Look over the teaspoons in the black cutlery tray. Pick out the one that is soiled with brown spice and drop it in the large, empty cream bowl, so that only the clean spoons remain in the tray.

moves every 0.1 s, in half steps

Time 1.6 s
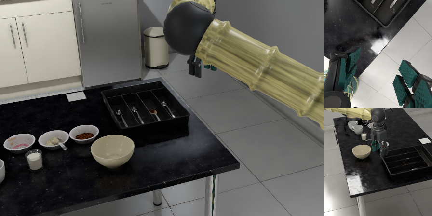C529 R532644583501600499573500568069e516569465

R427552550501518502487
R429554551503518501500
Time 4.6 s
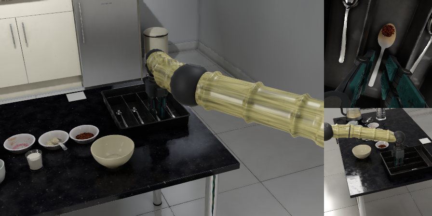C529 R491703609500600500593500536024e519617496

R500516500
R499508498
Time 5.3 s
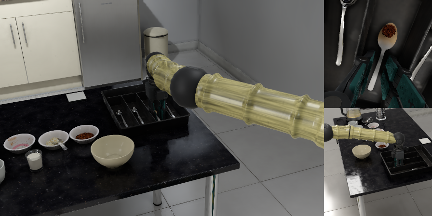C529 R491705609500600500593500536023e519619496

hold
hold
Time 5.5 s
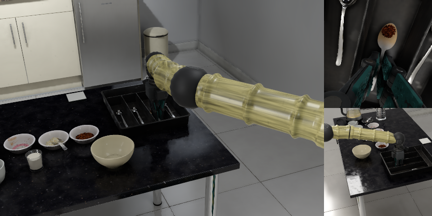C529 R491705609500600500593500536008e519619496

hold
hold
Re504482505
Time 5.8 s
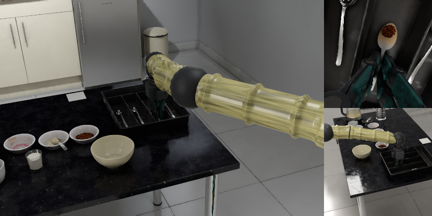C529 R491705609500600500593500536008e519619496

Re508468510
Re510462511
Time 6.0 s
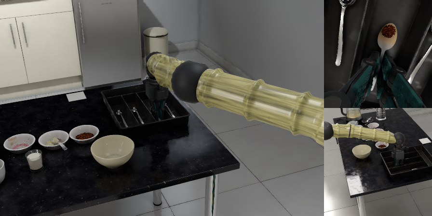C529 R491705609500600500593500536008e520616497

Re512462517
Re512466517
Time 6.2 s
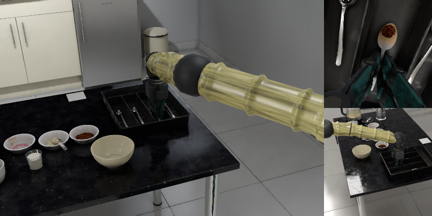C529 R491705609500600500593500536008e521611498

R501494497e512466515
R501480497e506470504
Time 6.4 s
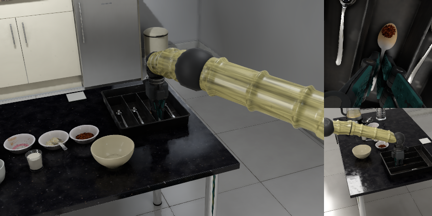C529 R491704609500600500593500536008e523608500

R499460498e501472497
R499440498e501466496
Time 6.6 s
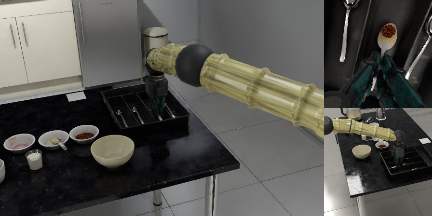C529 R491699609500600500593500536008e523605499

R497428492
R488420472
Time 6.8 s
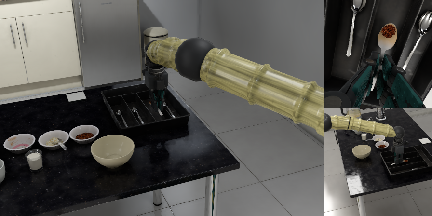C529 R490691608500600501593500536008e523600498

R475420449
R465432427499496498500
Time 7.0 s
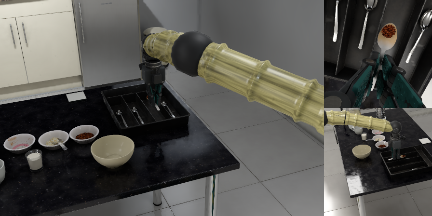C529 R487682602499600501593500536008e520594492

R461450414499494498500e470450424
R459468409499492498500
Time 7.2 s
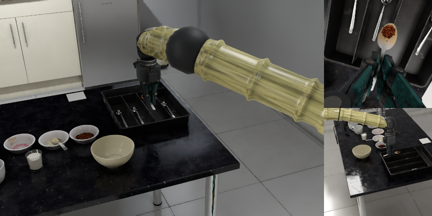C529 R483678592500600501592500539008e517588484

R457476405497490499500
R454484402497490499500
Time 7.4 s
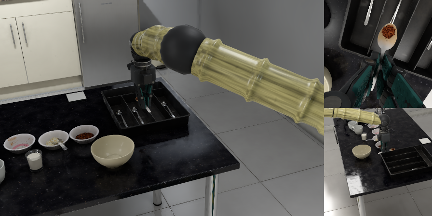C529 R479676582500600500591500542008e514584474

R454490402499492498500
R453496400500492500500e478480416
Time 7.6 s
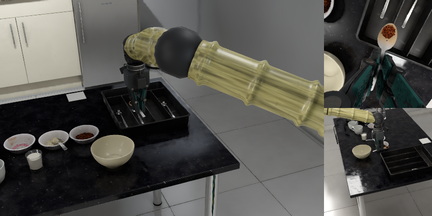C529 R474675571500600501589500545008e511583465

R454498402500490500500e484478421
R456500403497490499500
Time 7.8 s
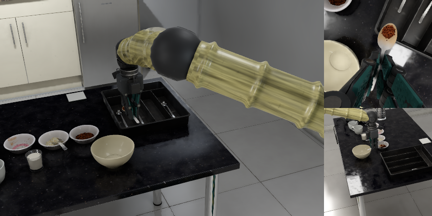C529 R469675561500600501588500548008e509580456

R457506405497492499500e489488428
R456510407500492500500e491486435
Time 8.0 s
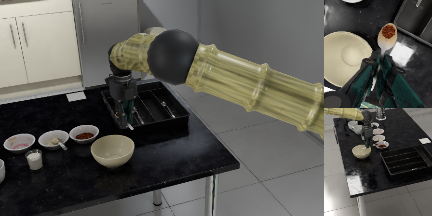C529 R464676550500600500586500551008e507579448

R461512414500492500500e493492439
R468514429e495498451
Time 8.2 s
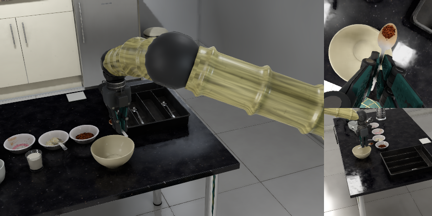C529 R460677541500600500585500553008e507578440

R474514446498496501500e502488471
R481512460e507480489
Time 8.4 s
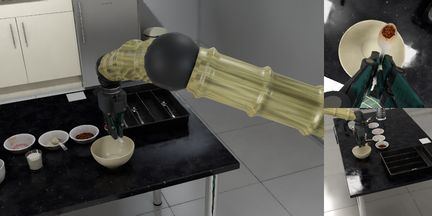C529 R457679536500600500584500554008e507577437

R490508474e504486492
R495504487500500500500e501496496
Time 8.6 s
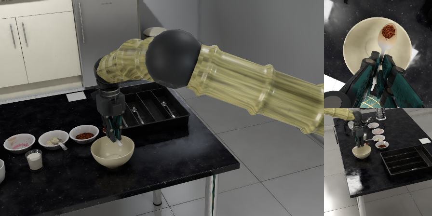C529 R456680534500600500584500554008e507575436

hold
hold
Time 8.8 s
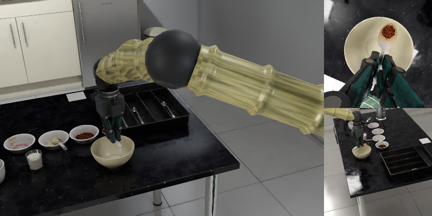C529 R456680533500600500584500554008e507575436

hold
hold
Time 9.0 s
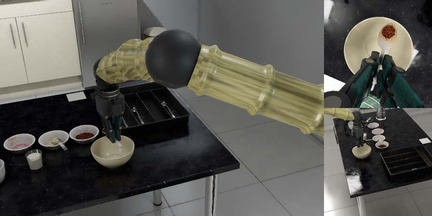C529 R456680534500600500584500554008e507575436

R499524498
R497546499
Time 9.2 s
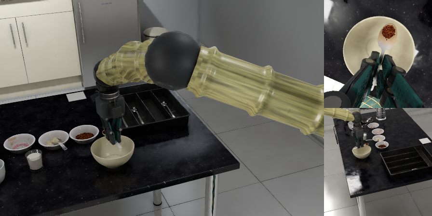C529 R456683533500600500584500554008e507576436

R497554499
R500544500
